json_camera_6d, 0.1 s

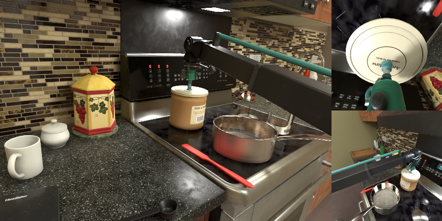R 102 -84 941, -7 94 32, -36 28 -89, 0. Camera 373, 7 -94 -32
{"arm": {"position": [0.102, -0.084, 0.941], "rotation": [0.930, 0.176, -0.323, -0.361, 0.276, -0.891], "gripper": 0.000}}

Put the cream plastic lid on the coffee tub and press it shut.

{"arm": {"position": [0.102, -0.082, 0.942], "rotation": [0.930, 0.176, -0.323, -0.361, 0.276, -0.891], "gripper": 0.000}}
